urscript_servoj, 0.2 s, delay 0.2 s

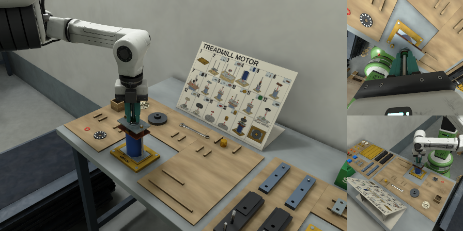R joints -66 74 105 129 -68 -88 70, 618 -1 158, 0 0 -100, 71 -71 0, 17. Torso joints 520. Base. Camera 112 -620 686, 63 56 -55, 68 -73 3
servoj([-1.1565, 1.2940, 1.8358, 2.2482, -1.1900, -1.5438, 1.2204])
rq_move(210)
set_torso([0.520])
set_base([0.000, 0.000, 0.0000])

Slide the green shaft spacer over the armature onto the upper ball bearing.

servoj([-1.1565, 1.2927, 1.8381, 2.2461, -1.1879, -1.5426, 1.2213])
rq_move(169)
